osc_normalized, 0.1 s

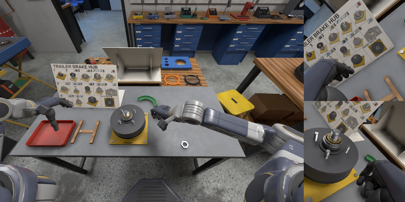R 401 -26 158, -8 19 -98, 84 54 3, 27, tips 16 17 107, 16 75 107, 6 44 74, -10 40 66, -21 39 59. L 389 395 240, 0 1 -100, -100 0 0, 96, tips 15 12 123, 21 -106 124, 4 -106 125, -13 -107 122, -28 -104 102. Base. Head 0 50. Camera 110 0 677, 64 0 -77, 0 -100 0

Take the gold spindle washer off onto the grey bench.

[0.043, 0.128, 0.063, 0.041, 0.026, -0.075, 0.51, 0.000, 0.000, 0.000, 0.001, 0.020, 0.000, 0.000, 0.000, 0.006, 0.000, -0.006, 0.006, 0.006, 0.000, 0.006, 0.000, 0.000, 0.000, 0.000, 0.000, 0.000, -1.00, 0.000, 0.000, 0.000, 0.000, 0.000, 0.000, 0.000, 0.000, 0.000, 0.000, 0.000, 0.000, 0.000, 0.000, 0.000, 0.000, 0.000, 0.000, 0.000, 0.000]
